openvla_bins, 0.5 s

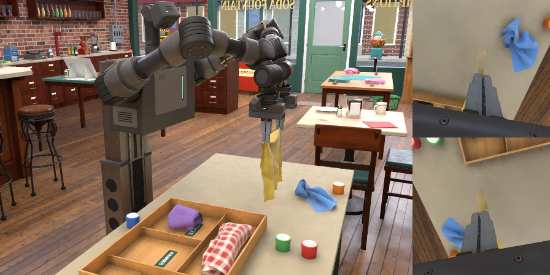R 200 3 1367, 0 96 27, -92 -10 37, 2. L 278 -43 1542, 0 96 27, 92 10 -38, 2. Base. Camera 657, 0 -96 -26

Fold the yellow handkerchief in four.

91 128 142 128 128 128 9 93 127 146 128 128 128 0 128 128 128
